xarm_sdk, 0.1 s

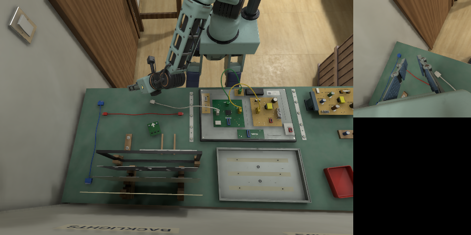R 307 -392 159, -30 -66 -69, -64 67 -37, 35. Base. Camera 732 -149 880, -36 -7 -93, -4 100 -5
arm.set_servo_cartesian([307.0, -392.2, 158.6, -151.9, -38.5, -154.7])
arm.set_gripper_position(215)
base.move(0.0, 0.0, 0.0)

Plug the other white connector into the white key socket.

arm.set_servo_cartesian([309.5, -383.1, 142.6, -157.2, -43.5, -144.1])
base.move(0.0, -0.1, 0.0)
